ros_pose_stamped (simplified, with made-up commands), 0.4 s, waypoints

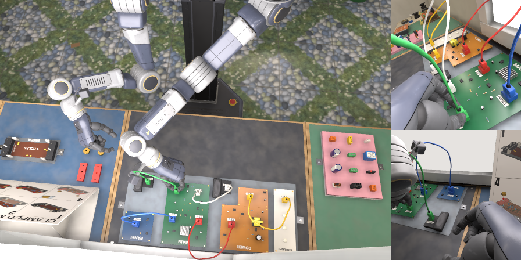R 457 -269 115, -1 67 -74, 100 1 0, 21, tips 15 22 124, 16 72 125, 7 44 74, -10 41 66, -21 39 59. L 581 -41 50, 32 7 -95, -7 -99 -9, 0, tips 16 -39 124, 16 -61 125, 7 -45 63, -10 -43 56, -22 -42 51. Base. Camera 789 63 1092, -38 -5 -92, -9 100 -1
right_pose: {position: {x: 0.4572, y: -0.2692, z: 0.1149}, orientation: {x: -0.657, y: -0.663, z: -0.252, w: 0.255}}
right_gripper: {position: 0.0207}
right_thumb: {thumb_x: 0.0152, thumb_y: 0.0219, thumb_z: 0.1242}
right_index: {index_x: 0.0157, index_y: 0.0716, index_z: 0.1249}
right_middle: {middle_x: 0.0065, middle_y: 0.0436, middle_z: 0.0739}
right_ring: {ring_x: -0.0097, ring_y: 0.0405, ring_z: 0.0660}
right_little: {little_x: -0.0215, little_y: 0.0388, little_z: 0.0594}
left_pose: {position: {x: 0.5808, y: -0.0414, z: 0.0499}, orientation: {x: -0.986, y: 0.040, z: -0.158, w: 0.040}}
left_gripper: {position: 0.0000}
left_thumb: {thumb_x: 0.0165, thumb_y: -0.0393, thumb_z: 0.1240}
left_index: {index_x: 0.0155, index_y: -0.0605, index_z: 0.1252}
left_middle: {middle_x: 0.0066, middle_y: -0.0450, middle_z: 0.0628}
left_ring: {ring_x: -0.0101, ring_y: -0.0428, ring_z: 0.0559}
left_little: {little_x: -0.0216, little_y: -0.0418, little_z: 0.0513}
base: {forward: 0.0000, left: 0.0000, turn_left: 0.000}

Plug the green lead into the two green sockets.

right_pose: {position: {x: 0.4579, y: -0.2691, z: 0.1145}, orientation: {x: -0.657, y: -0.663, z: -0.252, w: 0.256}}
right_gripper: {position: 0.0208}
right_thumb: {thumb_x: 0.0153, thumb_y: 0.0225, thumb_z: 0.1244}
right_index: {index_x: 0.0156, index_y: 0.0714, index_z: 0.1248}
right_middle: {middle_x: 0.0057, middle_y: 0.0432, middle_z: 0.0734}
right_ring: {ring_x: -0.0097, ring_y: 0.0406, ring_z: 0.0658}
right_little: {little_x: -0.0210, little_y: 0.0388, little_z: 0.0597}
left_pose: {position: {x: 0.5778, y: -0.0417, z: 0.0325}, orientation: {x: -0.985, y: 0.058, z: -0.153, w: 0.051}}
left_thumb: {thumb_x: 0.0182, thumb_y: -0.0687, thumb_z: 0.1101}
left_index: {index_x: 0.0215, index_y: -0.0295, index_z: 0.1093}
left_middle: {middle_x: 0.0065, middle_y: -0.0450, middle_z: 0.0628}
left_ring: {ring_x: -0.0102, ring_y: -0.0429, ring_z: 0.0556}
left_little: {little_x: -0.0211, little_y: -0.0418, little_z: 0.0516}
base: {forward: -0.0001, left: 0.0000, turn_left: 0.000}
